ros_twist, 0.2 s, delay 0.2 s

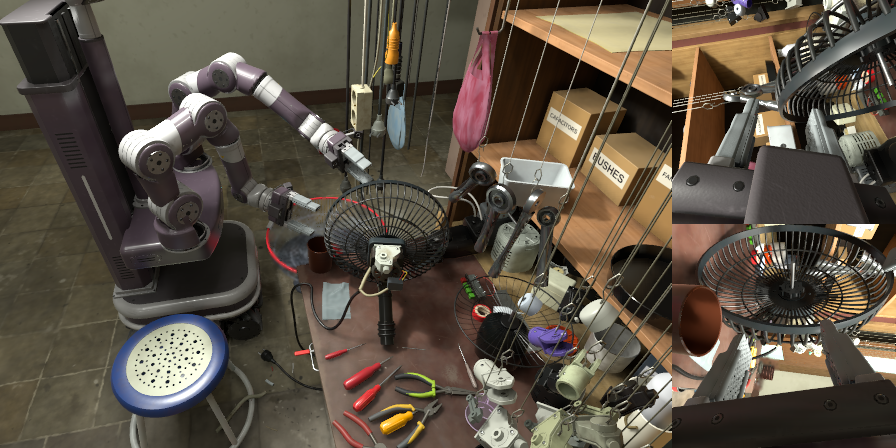R 401 -205 178, 77 -63 -13, 25 10 96, 70. L 541 -237 332, 46 -87 -16, 20 28 -94, 50. Camera 280 -1108 915, 16 75 -64, 98 -20 0

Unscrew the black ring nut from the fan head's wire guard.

right_twist: {linear: {x: 0.213, y: -0.060, z: 0.002}, angular: {x: 0.16, y: -0.07, z: -0.33}}
right_gripper: {position: 0.070}
left_twist: {linear: {x: 0.002, y: 0.001, z: 0.000}, angular: {x: 0.00, y: 0.00, z: 0.00}}
left_gripper: {position: 0.050}
